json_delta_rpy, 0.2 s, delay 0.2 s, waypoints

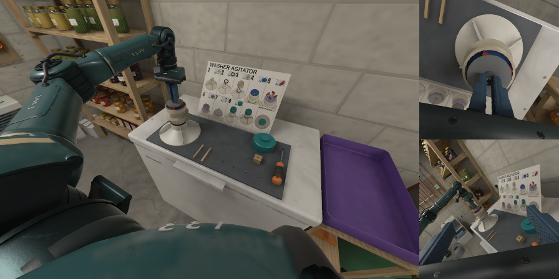R 401 -224 1223, 50 86 -7, 80 -49 -35, 110. L 527 439 1055, 0 0 -100, -12 99 0, 9. Camera 101 39 1350, 63 34 -70, 47 -88 0

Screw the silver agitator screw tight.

{"right": {"position": {"x": 0.3, "y": -0.1, "z": -0.3}, "rotation": {"roll": -0.3, "pitch": -0.1, "yaw": 0.0}}, "left": {"position": {"x": 0.7, "y": 0.5, "z": 0.6}, "rotation": {"roll": 0.0, "pitch": 0.0, "yaw": -6.5}, "grip": 0.00}}
